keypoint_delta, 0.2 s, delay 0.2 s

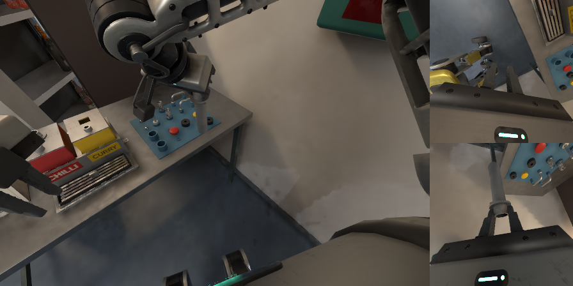R -38 193 330, 25 74 62, -93 1 37, 27. L -262 235 93, 0 100 0, 10 0 100, 22. Base. Head -17 49. Camera 1267, 0 75 66, 100 0 0

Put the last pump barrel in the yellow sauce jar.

R498500500492500503510500496 L499500500 B529502559
